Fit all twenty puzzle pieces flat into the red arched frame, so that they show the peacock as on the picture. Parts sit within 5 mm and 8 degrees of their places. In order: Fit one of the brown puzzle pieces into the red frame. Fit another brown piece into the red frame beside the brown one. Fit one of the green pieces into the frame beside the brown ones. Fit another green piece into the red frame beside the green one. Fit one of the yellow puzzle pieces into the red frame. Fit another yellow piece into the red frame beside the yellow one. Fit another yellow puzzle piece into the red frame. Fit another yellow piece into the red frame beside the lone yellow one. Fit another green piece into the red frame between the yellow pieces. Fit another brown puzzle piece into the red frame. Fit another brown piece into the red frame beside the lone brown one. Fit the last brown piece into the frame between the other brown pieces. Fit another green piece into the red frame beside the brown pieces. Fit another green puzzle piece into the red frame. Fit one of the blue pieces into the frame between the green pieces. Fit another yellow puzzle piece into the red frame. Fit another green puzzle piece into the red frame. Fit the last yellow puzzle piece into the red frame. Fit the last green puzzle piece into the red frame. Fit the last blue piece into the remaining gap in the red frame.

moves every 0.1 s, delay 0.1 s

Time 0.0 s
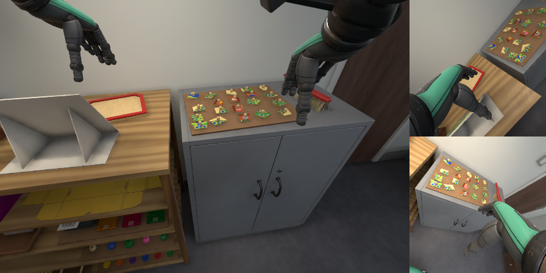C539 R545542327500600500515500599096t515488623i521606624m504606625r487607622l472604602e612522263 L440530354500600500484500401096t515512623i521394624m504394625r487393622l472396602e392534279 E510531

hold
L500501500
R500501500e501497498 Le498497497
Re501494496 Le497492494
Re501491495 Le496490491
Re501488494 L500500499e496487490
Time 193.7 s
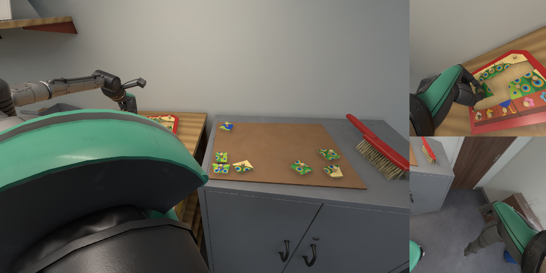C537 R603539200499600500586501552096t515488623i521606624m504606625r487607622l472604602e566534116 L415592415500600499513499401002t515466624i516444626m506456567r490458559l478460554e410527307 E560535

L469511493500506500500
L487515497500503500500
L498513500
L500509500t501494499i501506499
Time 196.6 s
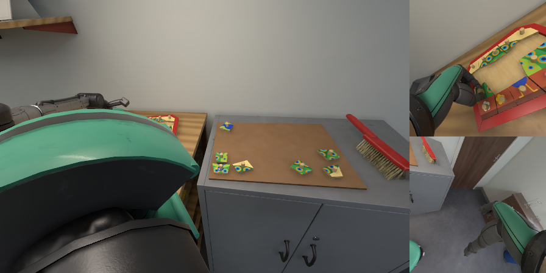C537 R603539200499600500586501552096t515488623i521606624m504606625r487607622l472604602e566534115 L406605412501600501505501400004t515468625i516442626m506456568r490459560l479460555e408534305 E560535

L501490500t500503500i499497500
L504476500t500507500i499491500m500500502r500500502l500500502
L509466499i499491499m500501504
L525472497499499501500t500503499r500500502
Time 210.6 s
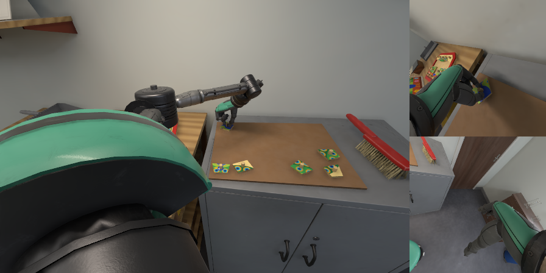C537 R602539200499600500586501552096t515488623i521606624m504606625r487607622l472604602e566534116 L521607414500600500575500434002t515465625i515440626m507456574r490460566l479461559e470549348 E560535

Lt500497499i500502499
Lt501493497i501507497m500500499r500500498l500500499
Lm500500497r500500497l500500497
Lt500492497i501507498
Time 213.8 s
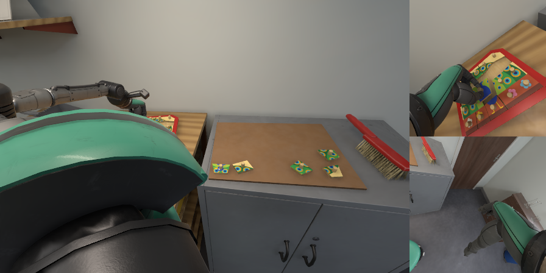C537 R603539200499600500586501552096t515488623i521606624m504606625r487607622l472604602e566534115 L429599413500600500492500400000t514463625i516441626m507456567r490459560l479460554e411527309 E560535

hold
L500501500
hold
hold
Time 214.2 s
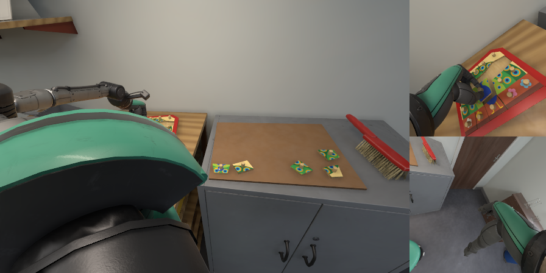C537 R603539200499600500586501552096t515488623i521606624m504606625r487607622l472604602e566534115 L429600413500600500492500400000t515464625i516441626m507456566r490458559l478460553e411527309 E560535

hold
L501502500500501499500
L502504500500502498500
L501505500
L500506500
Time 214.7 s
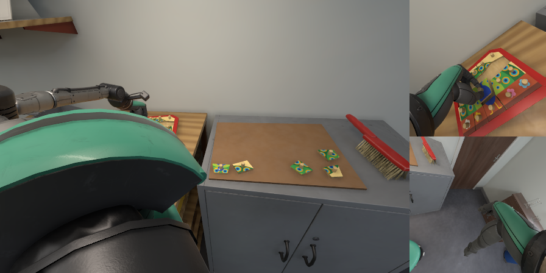C537 R603539200499600500586501552096t515488623i521606624m504606625r487607622l472604602e566534115 L429601413501600500490500401000t515464625i516441626m507456566r490458559l478460553e411528309 E560535

L500506500
L500505500
L500505499
L500505499
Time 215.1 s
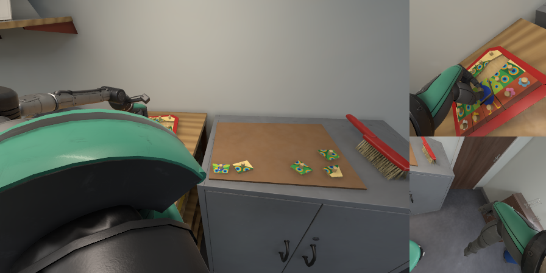C537 R603539200499600500586501552096t515488623i521606624m504606625r487607622l472604602e566534115 L429604413501600500490500400000t515464625i516441626m507456566r490458559l478460553e411529310 E560535

L500504498
L500503498
L500503498
L500502499
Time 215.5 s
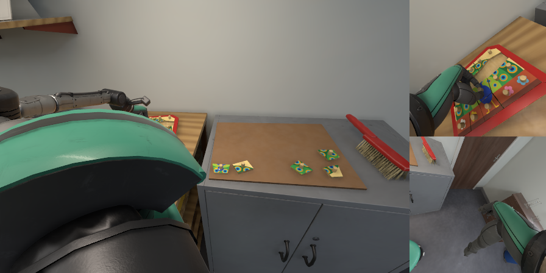C537 R603539200499600500586501552096t515488623i521606624m504606625r487607622l472604602e566534116 L430605412501600500490500400000t515464625i516441626m507456566r490458559l478460553e411529309 E560535

L500502500
hold
L500501500
hold
Lt500493498
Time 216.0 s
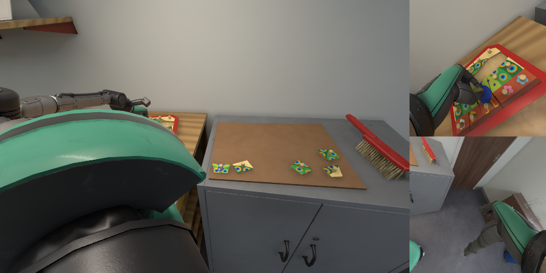C537 R603539200499600500586501552096t515488623i521606624m504606625r487607622l472604602e566534116 L430606412501600500490500400001t515464625i516440626m507456566r490458559l478460553e411529310 E560535

hold
Lt500495499i501505499
L500500500t500498500i500502500
Lt500501500i500499500
L500499500t500501500
Lt501502500i500498500
L500496500t500502500i499498500
L500490500t500507500i499494500m500500501r500500501l500500501
L502476498t500509499i500493499m500500502r500500502l501501502
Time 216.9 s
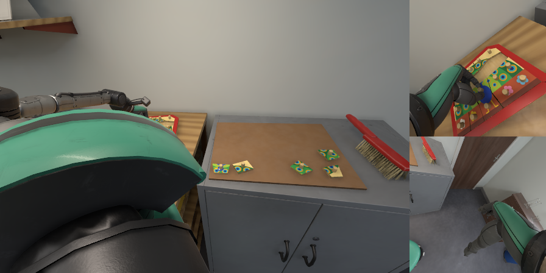C537 R603539200499600500586501552096t515488623i521606624m504606625r487607622l472604602e566534115 L430605412501600500490500400005t515466625i515438626m507456566r490458559l478460553e411528309 E560535

L507466495m500499504r500500503l501502503
L521471487500501501500i500498500l501502503
L536483479t500501500m499500502r500500502l500500502
L544493474500501500500m499500502r500500502l500500502e499487490
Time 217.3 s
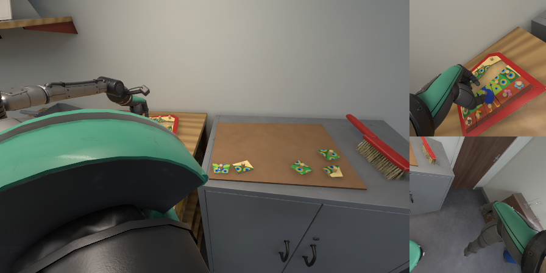C537 R603539200499600500586501552096t515488623i521606624m504606625r487607622l472604602e567534116 L436593408501600500489500401016t515474624i515432625m507455570r490458562l479462557e410522304 E560535

L546498473500502500500e499491492
L546500473m500500502r500500502l500500502e500493496
L545500472499501500500r500501501e501494499
L545501472499502500500r500501501e501497501
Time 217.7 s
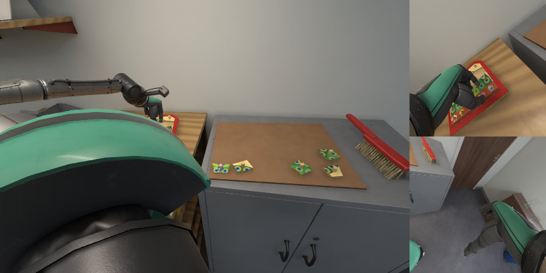C537 R603539200499600500586501552096t515488623i521606624m504606625r487607622l472604602e566534116 L456592396500600501488501401016t515474624i515432626m506455572r490458565l479462559e410518302 E560535

L545500473m500500501r500501501e502500504
L546500473e503502508
L546500472499502499500m500501501e504504511
L545500472m500501501e505505514
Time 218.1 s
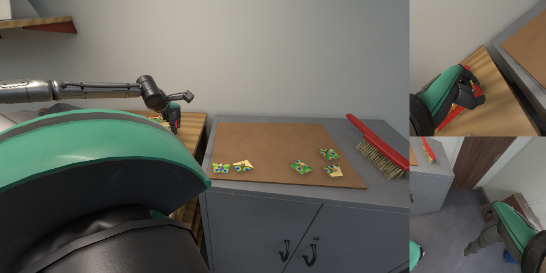C537 R602539200499600500586501552096t515488623i521606624m504606625r487607622l472604602e566533116 L476592384500600500486500401016t515474624i515432626m506456573r490459566l479461560e411518305 E560535

L545500473500502500500e509506520
L546501473m500500501e512508525
L546500472500501500500e515510528
L546500472499502500500
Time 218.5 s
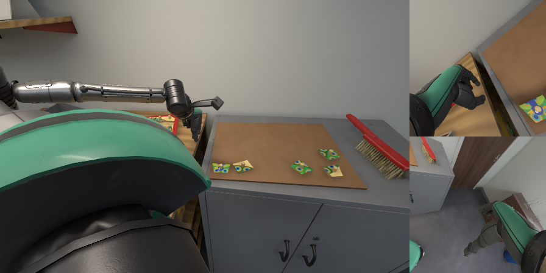C537 R603539200499600500586501552096t515488623i521606624m504606625r487607622l472604602e566533116 L496592372500600500483500401015t515474624i515432626m506457574r490459566l479461560e416522315 E560535

L545500473
L545501473500502500500
L545501473
L542506474
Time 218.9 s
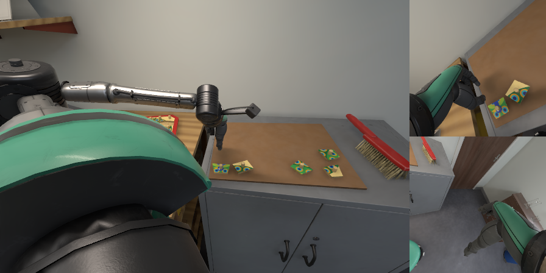C537 R603539200499600500586501552096t515488623i521606624m504606625r487607622l472604602e566534116 L515592360500600500481500402015t515474624i515432626m506457574r490459566l479461560e428528330 E560535

L536511478500501500500
L522515487
L507516495
L500512499
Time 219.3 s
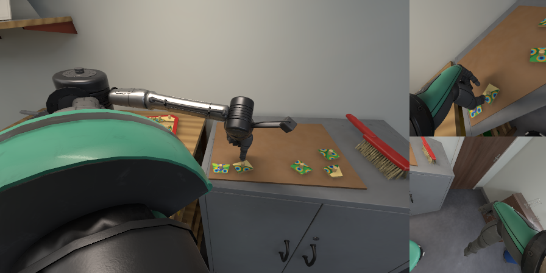C537 R602539200499600500586501552096t515488623i521606624m504606625r487607622l472604602e566534115 L528597352500600500480500402015t515474624i515432626m506457574r490459566l479461560e438534338 E560535

L499508500
L500505500
L500503500
L500502500
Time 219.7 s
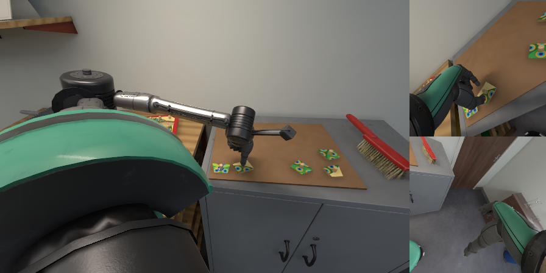C537 R603539200499600500586501552096t515488623i521606624m504606625r487607622l472604602e566534116 L528601352500600500480500402015t515474624i515432626m506457574r490459566l479461560e439535339 E560535

hold
hold
hold
L500507501t500495500i500506500
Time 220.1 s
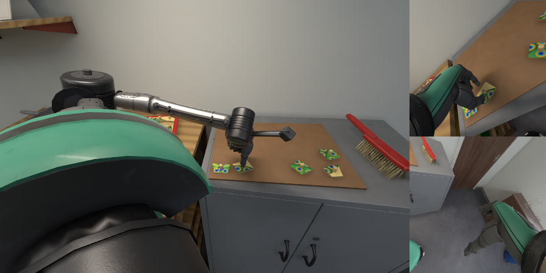C537 R603539200499600500586501552096t515488623i521606624m504606625r487607622l472604602e566534116 L528601352500600500480500402015t515474624i515432626m506457574r490459566l479461560e439535339 E560535

L500514501
L500514500t499495500i500506500
L500510500t500496500i501506500
L500506500t500496500i501506500
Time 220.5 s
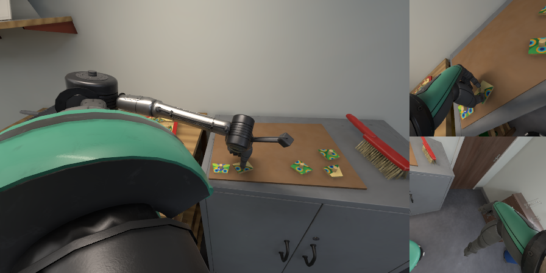C537 R603539200499600500586501552096t515488623i521606624m504606625r487607622l472604602e566534115 L528606352500600500480500402006t515469624i516439626m506456574r490459566l479461560e440536339 E560535

Lt500496500i501506500
Lt500498500i501507500
Lt500501500i501508499
Lt501495499i501506498m500500499
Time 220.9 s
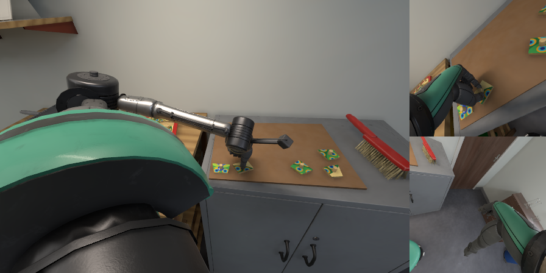C537 R603539200499600500586501552096t515488623i521606624m504606625r487607622l472604602e566534116 L528607353500600501480501402003t515468625i516444627m506456574r490459566l479461560e440536340 E560535

Lt501492498i501507497m500500497r500500497l501499498
Li501506497
Lt500491498i501508498m500500497r500500497l501500497
L499500499i501508498m500500497r500500497l500500498
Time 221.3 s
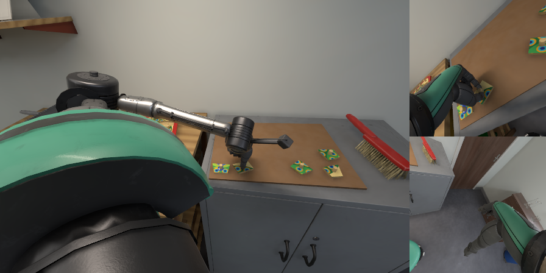C537 R603539200499600500586501552096t515488623i521606624m504606625r487607622l472604602e566534116 L528607353500600501480501402002t515466625i516444626m506456571r490459563l479461557e440536340 E560535

L499493500
L499484500t501492498i501509497m500500497r500499497l500499498
L497471502499499500500
L491464505499497500500
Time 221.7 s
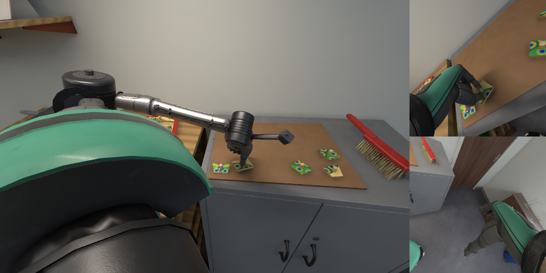C537 R603539200499600500586501552096t515488623i521606624m504606625r487607622l472604602e566534115 L527600353500600500480500402001t515466625i516444626m506456568r490459560l479460555e438534338 E560535

L476473514500493500500e476489484
L462486522500489500500
L455495526499486500500
L454497527500486500500
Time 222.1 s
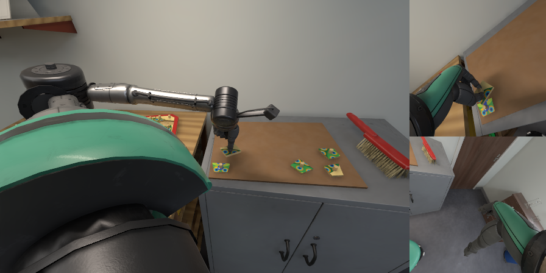C537 R602538200499600500586501552096t515488623i521606624m504606625r487607622l472604602e567533116 L513591361501600499496499400001t515466625i516444626m506456567r490459559l479460554e426527329 E560535

L454500526500486501500
L454500526500485501500e481490478
L454500527500485500500e483494479
L454499527500486500500
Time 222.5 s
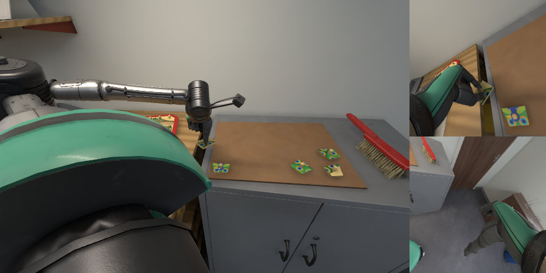C537 R603539200499600500586501552096t515488623i521606624m504606625r487607622l472604602e566533116 L493592373501600499517499402001t515466625i516444626m506456567r490459559l479460554e418523319 E560535

L453500526500486501500
L453499527500486501500
L454500527500486500500
L454499527501486500500
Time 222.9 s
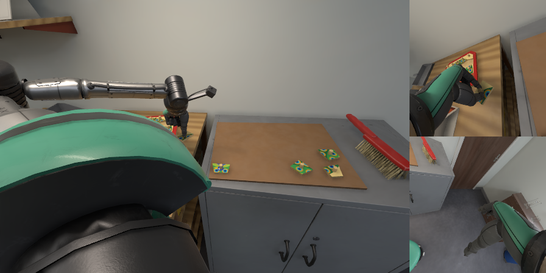C537 R602539200499600500586501552096t515488623i521606624m504606625r487607622l472604602e566534116 L472592385500600499538499407001t515466625i516444626m506456567r490459559l479460554e414520312 E560535

L454499526501486500500e496501494
L454500526500485501500e498503498
L454500527500485501500
L454500527500486500500
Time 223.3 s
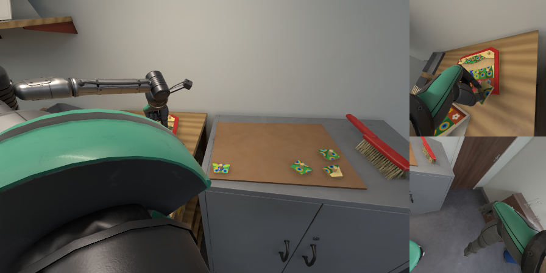C537 R602539200499600500586501552096t515488623i521606624m504606625r487607622l472604602e566534116 L452592396500600499557499418001t515466625i516444626m506456567r490459559l479460554e413521311 E560535

L455499527501486500500
L455499526501486501500
L454499526501486501500
L454499526501486500500
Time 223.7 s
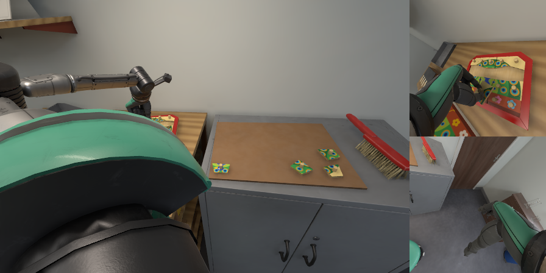C537 R602538200499600500586501552096t515488623i521606624m504606625r487607622l472604602e566534116 L432592408501600499573499432001t515466625i516444626m506456567r490459559l479460554e415522314 E560535

L454500527500486500500
L454500527500485501500
L456503526501486501500
L460507523501488501500
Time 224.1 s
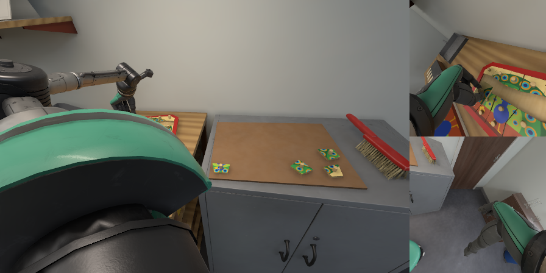C537 R602538200499600500586501552096t515488623i521606624m504606625r487607622l472604602e566534116 L412592419501600499586499449001t515466625i516444626m506456567r490459559l479460554e421526323 E560535

L475511515501492501500
L490514507
L498512502
L500508500
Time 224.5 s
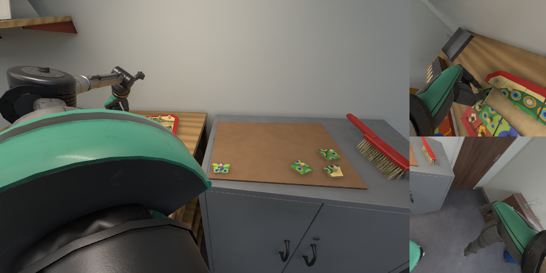C537 R602538200499600500586501552096t515488623i521606624m504606625r487607622l472604602e566533115 L404598423501600500589499455001t515466625i516444626m506456567r490459559l479460554e425529328 E560535

L501505499500500500500
L501503500
hold
hold
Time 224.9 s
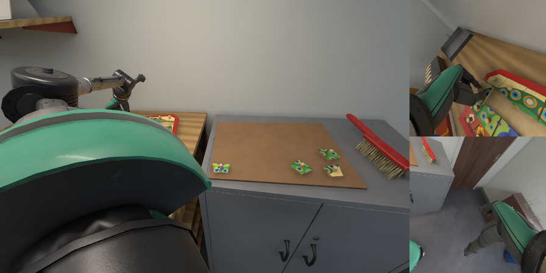C537 R602538200499600500586501552096t515488623i521606624m504606625r487607622l472604602e566534115 L405599423501600500590499455001t515466625i516444626m506456567r490459559l479460554e425530328 E560535

L501500500
hold
hold
hold
L501502500501498501500
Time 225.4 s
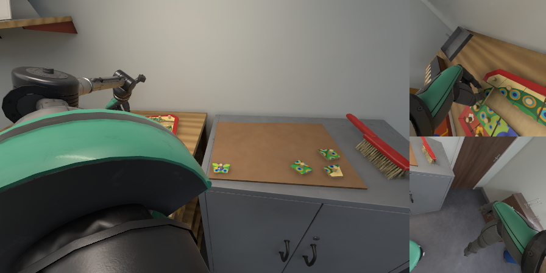C537 R602539200499600500586501552096t515488623i521606624m504606625r487607622l472604602e566534116 L405599424501600500590499455001t515466625i516444626m506456567r490459559l479460554e425530328 E560535

L501504500502496502500
L501505500
L500505500
L500505500
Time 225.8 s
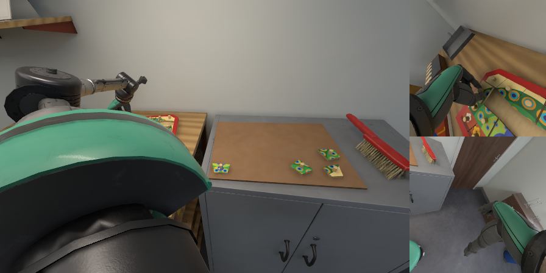C537 R602539200499600500586501552096t515488623i521606624m504606625r487607622l472604602e566534116 L405602424499600501591502459001t515466625i516444626m506456567r490459559l479460554e426530329 E560535

L500505500
L500506500
L500506500
L499504501
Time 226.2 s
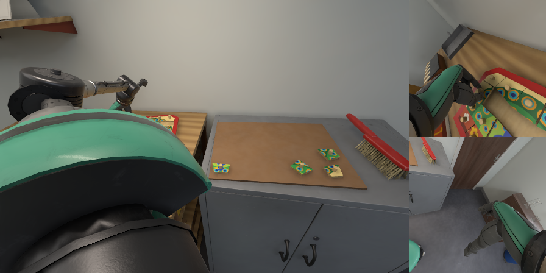C537 R602539200499600500586501552096t515488623i521606624m504606625r487607622l472604602e566534116 L405604424499600501591502459001t515466625i516444626m506456567r490459559l479460554e427531330 E560535

L498502501
L499502500
L500502499
L500502500
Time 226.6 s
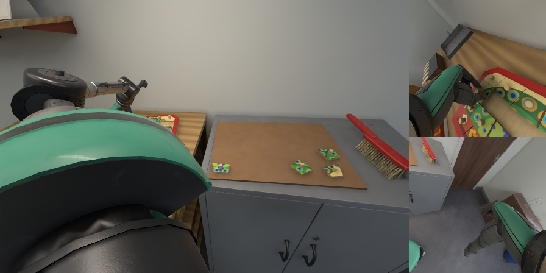C537 R602538200499600500586501552096t515488623i521606624m504606625r487607622l472604602e566534116 L405606424499600501591502458001t515466625i516444626m506456567r490459559l479460554e427531330 E560535

hold
L500501500t502491498i501507498m500500499l500499499
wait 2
L500500500t501496499i501504499
Lt500501500i500501500m500500501l500501501
Li500499500
L500499500t500502500
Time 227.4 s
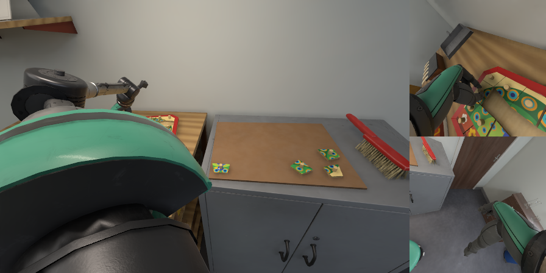C537 R602539200499600500586501552096t515488623i521606624m504606625r487607622l472604602e566534116 L405606424499600501591502459003t515467625i516443627m506456567r490458559l478460554e427531330 E560535

L500496500t500502500i500498500
L500490500t500503500i499497500
L502476499t500507500i499491499m500500502r500500502l500500502
L508466499500501500500t500507500i499490499r500500503l501501502e492495493
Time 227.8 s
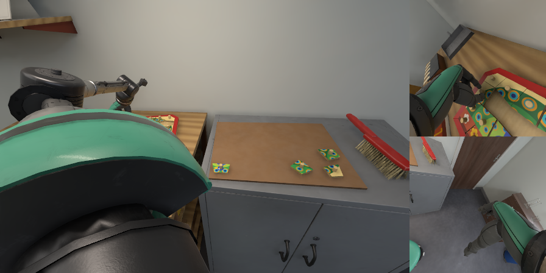C537 R602538200499600500586501552096t515488623i521606624m504606625r487607622l472604602e566533115 L405600424499600501591502459009t514471625i515439626m506456568r490458560l478460555e426530329 E560535

L524471497499503500500t501504499m500499503r500500503l501501504
L541483495499506499500m500500502r499500503
L550492493499507499500t500499500i500499500m500500502
L553498493499508499500m500500502r500500502l500500501
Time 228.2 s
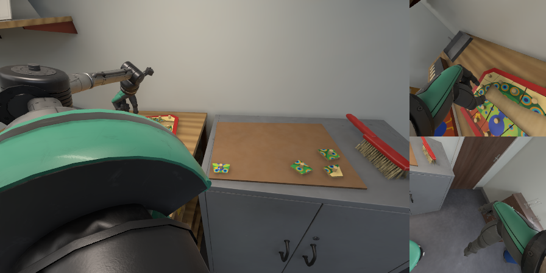C537 R602539200499600500586501552096t515488623i521606624m504606625r487607622l472604602e567533116 L420592422500600501588501452016t515475624i515431626m506456571r490459564l479461559e423528326 E560535

L554500492499508500500i500501500m500500502l500500501
L553501491499508500500m500500502
L553500491499508500500r500501501
L553500490500507499500m500500501
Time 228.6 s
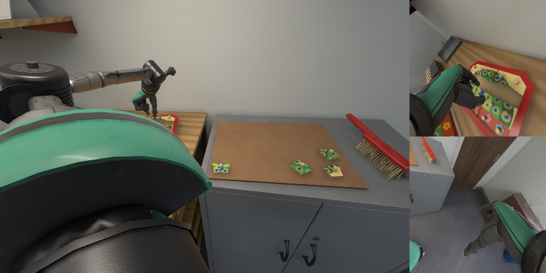C537 R602539200499600500586501552096t515488623i521606624m504606625r487607622l472604602e566533116 L444592418499600500581501442015t515474625i515432626m507456573r490459565l479461560e425527328 E560535

L553500489500507499500r500501501
L553500489499508500500
L553501489499508500500
L553501488500508500500
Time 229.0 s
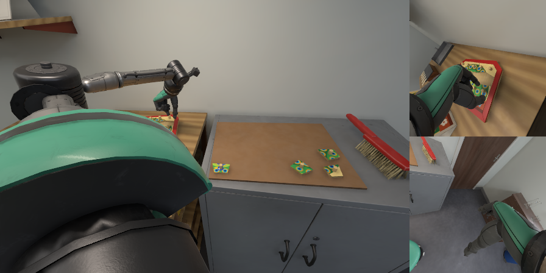C537 R602539200499600500586501552096t515488623i521606624m504606625r487607622l472604602e566533116 L467592413499600500574500433015t515474625i515432626m507456574r490460566l479461560e429529332 E560535

L552500487500508500500
L551500487499507499500
L552500487499507499500
L552500486500508500500
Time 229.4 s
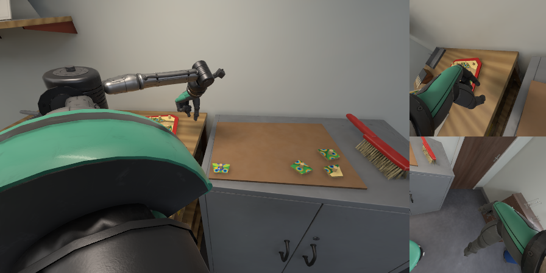C537 R602539200499600500586501552096t515488623i521606624m504606625r487607622l472604602e566534116 L490592407500600499566500425015t515474625i515432626m507456574r490460566l479461560e437533338 E560535

L551500485500508500500
L551500484500508500500
L551500484500508500500
L551500484500508500500
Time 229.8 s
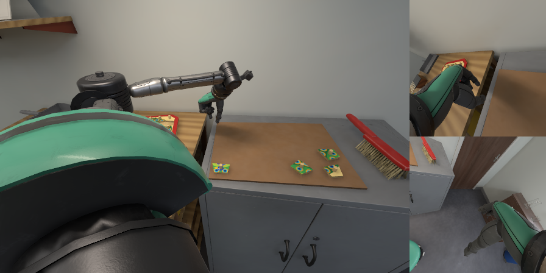C537 R602539200499600500586501552096t515488623i521606624m504606625r487607622l472604602e566534116 L512592401499600500557500418015t515474625i515432626m507456574r490460566l479461560e448539343 E560535

L551500483500507500500e532508510
L551501482500507499500e533508508
L551499482500508499500e536508507
L550501481500508500500
